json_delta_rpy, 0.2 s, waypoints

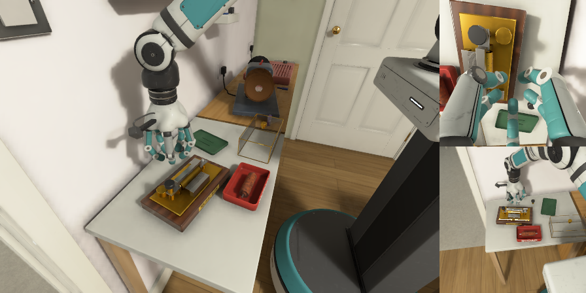R 678 222 107, 0 0 -100, 45 -89 0, 38, tips 0 -27 146, 26 -8 147, 16 22 147, -15 22 146, -25 -8 147. Camera 447 606 443, 20 -78 -59, -96 -27 2

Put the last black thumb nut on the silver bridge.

{"arm": {"position": {"x": 7.9, "y": -28.2, "z": -9.3}, "rotation": {"roll": 0.0, "pitch": 0.1, "yaw": 20.3}, "thumb": {"thumb_x": 0.0, "thumb_y": 0.6, "thumb_z": 0.1}, "index": {"index_x": -0.5, "index_y": 0.5, "index_z": 0.1}, "middle": {"middle_x": -0.6, "middle_y": -0.1, "middle_z": 0.0}, "ring": {"ring_x": -0.2, "ring_y": 0.0, "ring_z": 0.0}, "little": {"little_x": 0.0, "little_y": -0.1, "little_z": 0.1}}}
